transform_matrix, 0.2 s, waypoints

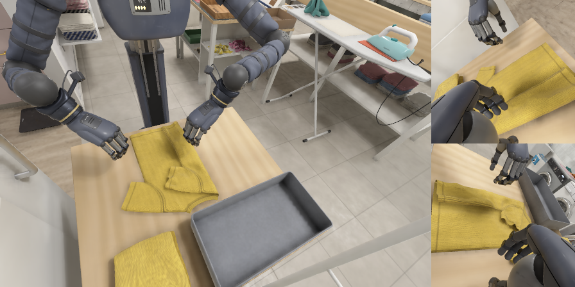R 413 -226 888, 0 0 -100, 57 82 0, 36, tips 15 21 124, 21 72 125, 4 72 125, -13 73 121, -27 75 109. L 452 34 887, 0 0 -100, -17 98 0, 42, tips 15 -18 124, 21 -75 125, 4 -75 125, -12 -76 122, -28 -78 109. Base. Camera 849 -160 1389, -52 36 -77, 44 89 12
right matrix: -0.822 0.569 0.000 0.413 0.569 0.822 0.003 -0.226 0.002 0.002 -1.000 0.888; gripper: 0.036; thumb: 0.015 0.021 0.124; index: 0.021 0.072 0.125; middle: 0.004 0.072 0.125; ring: -0.013 0.073 0.121; little: -0.027 0.075 0.109
left matrix: -0.985 -0.173 0.000 0.452 -0.173 0.985 0.002 0.034 0.000 0.002 -1.000 0.887; gripper: 0.042; thumb: 0.015 -0.018 0.124; index: 0.021 -0.075 0.125; middle: 0.004 -0.075 0.125; ring: -0.012 -0.076 0.122; little: -0.028 -0.078 0.109
base: 0.000 0.000 0.000

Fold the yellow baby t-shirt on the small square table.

right matrix: -0.823 0.568 0.000 0.414 0.568 0.823 -0.002 -0.226 -0.001 -0.002 -1.000 0.888; thumb: 0.015 0.020 0.124; index: 0.021 0.073 0.126; middle: 0.004 0.073 0.125; ring: -0.013 0.072 0.122; little: -0.027 0.074 0.109
left matrix: -0.985 -0.173 0.000 0.453 -0.173 0.985 0.002 0.034 0.000 0.002 -1.000 0.887; index: 0.021 -0.076 0.125; little: -0.027 -0.077 0.109
